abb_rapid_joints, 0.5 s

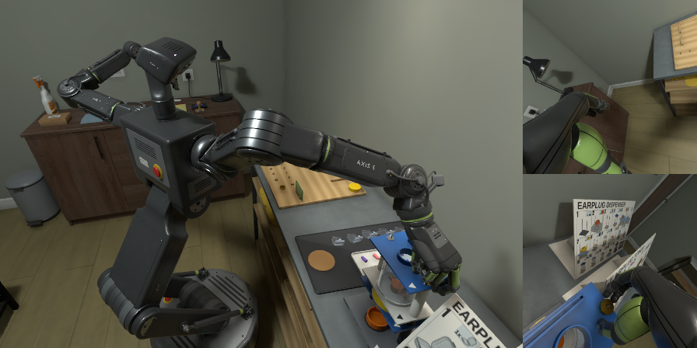R joints 29 133 -68 88 93 -54 79, 119 -768 274, 0 3 -100, -25 -97 -3, 33, tips 15 23 124, 24 70 125, 6 71 125, -10 40 64, -22 39 55. L joints 62 115 -35 112 109 -75 7, 312 483 385, 0 0 -100, -100 0 0, 96, tips 15 12 123, 21 -106 124, 4 -106 125, -13 -107 122, -28 -104 102. Torso joints 395. Base. Camera -415 -793 815, 61 57 -55, 67 -74 -3
T_ROB_R: MoveAbsJ [29.1,133.0,-67.7,88.3,93.2,-54.2,78.7], vmax, fine, tool0;
T_ROB_R: g_MoveTo 32.6;
T_ROB_R: Set_thumb [14.9,22.9,124.1];
T_ROB_R: Set_index [24.0,70.1,125.2];
T_ROB_R: Set_middle [5.9,70.9,125.1];
T_ROB_R: Set_ring [-9.8,39.8,63.8];
T_ROB_R: Set_little [-21.8,39.4,55.4];
T_ROB_L: MoveAbsJ [61.8,115.0,-35.2,111.8,108.7,-74.7,6.6], vmax, fine, tool0;
T_ROB_L: g_MoveTo 96.0;
T_ROB_L: Set_thumb [15.0,12.0,123.1];
T_ROB_L: Set_index [21.1,-105.7,124.2];
T_ROB_L: Set_middle [4.0,-106.2,125.3];
T_ROB_L: Set_ring [-12.5,-106.9,121.5];
T_ROB_L: Set_little [-28.1,-104.4,102.2];
Set_torso [394.9];
Set_base [0.0,0.0,0.0];

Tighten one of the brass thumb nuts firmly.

T_ROB_R: MoveAbsJ [60.8,132.5,-76.7,82.2,108.0,-48.3,5.6], vmax, fine, tool0;
T_ROB_R: g_MoveTo 33.0;
T_ROB_R: Set_thumb [14.6,22.2,124.3];
T_ROB_R: Set_index [24.1,70.7,125.2];
T_ROB_R: Set_middle [5.9,71.5,125.6];
T_ROB_R: Set_ring [-9.8,39.9,65.6];
T_ROB_R: Set_little [-21.2,39.2,57.8];
T_ROB_L: MoveAbsJ [61.7,114.9,-35.0,111.7,108.5,-74.8,6.7], vmax, fine, tool0;
